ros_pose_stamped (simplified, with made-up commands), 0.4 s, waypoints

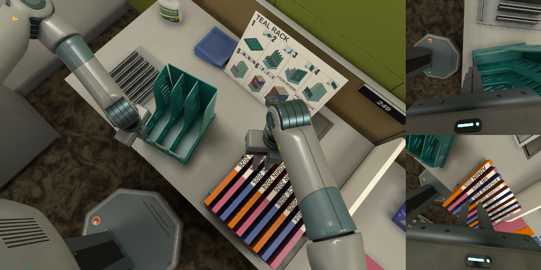R 622 -147 359, -15 -14 -98, 74 -68 -1, 23. L 413 200 170, 2 0 -100, 93 36 2, 1. Camera 413 -141 1139, 17 21 -96, 77 -63 0
right_pose: {position: {x: 0.6215, y: -0.1467, z: 0.3595}, orientation: {x: 0.911, y: 0.400, z: -0.096, w: 0.036}}
right_gripper: {position: 0.0235}
left_pose: {position: {x: 0.4126, y: 0.2005, z: 0.1698}, orientation: {x: 0.568, y: 0.823, z: 0.007, w: 0.007}}
left_gripper: {position: 0.0007}

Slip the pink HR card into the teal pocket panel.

right_pose: {position: {x: 0.6531, y: -0.1345, z: 0.2925}, orientation: {x: 0.985, y: 0.117, z: -0.125, w: 0.015}}
left_pose: {position: {x: 0.4134, y: 0.2009, z: 0.1671}, orientation: {x: 0.568, y: 0.823, z: 0.006, w: 0.009}}
left_gripper: {position: 0.0000}
